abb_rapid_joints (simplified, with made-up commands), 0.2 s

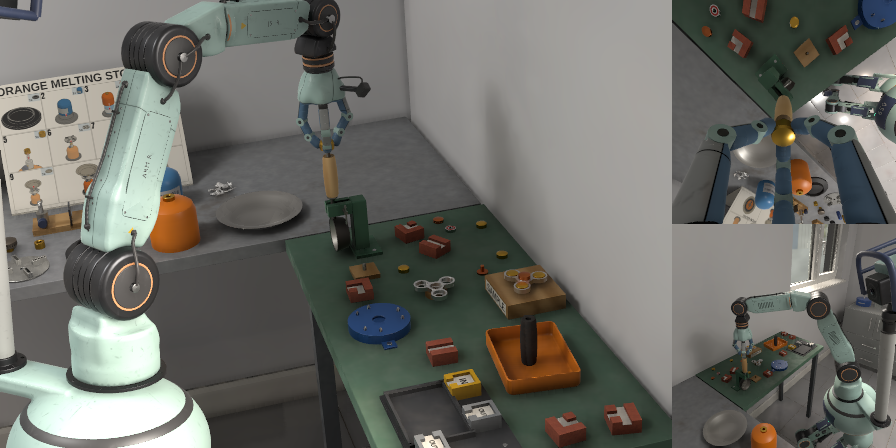R joints 19 13 77 4 79 -168, 474 -150 243, 0 0 -100, -85 52 0, 21, tips 0 -19 145, 16 9 145, -16 9 145. Torso joints 148. Base. Camera -1299 -1098 1050, 79 42 -44, 43 -90 -9
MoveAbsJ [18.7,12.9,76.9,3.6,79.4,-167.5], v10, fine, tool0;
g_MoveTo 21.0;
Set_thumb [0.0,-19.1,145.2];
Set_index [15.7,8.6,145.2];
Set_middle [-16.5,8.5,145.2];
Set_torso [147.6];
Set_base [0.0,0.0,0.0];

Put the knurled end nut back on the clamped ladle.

MoveAbsJ [18.7,12.9,77.9,3.6,78.2,-167.5], v40, fine, tool0;
g_MoveTo 6.4;
Set_thumb [0.0,-3.9,137.2];
Set_index [-4.1,-1.6,133.2];
Set_middle [3.7,-3.0,132.3];
Set_base [-0.1,0.0,0.0];
